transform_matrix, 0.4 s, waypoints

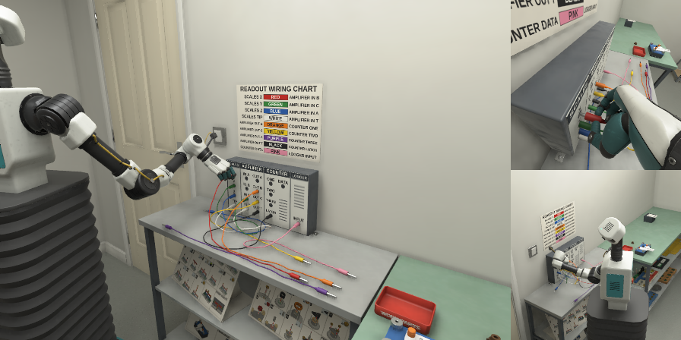R 492 -539 179, 42 -20 -89, -44 -90 -1, 1, tips 16 35 105, 18 58 107, 7 45 63, -10 43 56, -22 42 51. Base. Camera -755 -966 595, 93 23 -28, 23 -97 -2
matrix: 0.798 -0.435 0.418 0.492 -0.388 -0.900 -0.197 -0.539 0.462 -0.005 -0.887 0.179; gripper: 0.001; thumb: 0.016 0.035 0.105; index: 0.018 0.058 0.107; middle: 0.007 0.045 0.063; ring: -0.010 0.043 0.056; little: -0.022 0.042 0.051
base: 0.000 0.000 0.000

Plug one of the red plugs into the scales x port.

matrix: 0.796 -0.432 0.424 0.509 -0.385 -0.902 -0.196 -0.545 0.467 -0.007 -0.884 0.181; gripper: 0.000; thumb: 0.021 0.056 0.093; index: 0.023 0.039 0.095
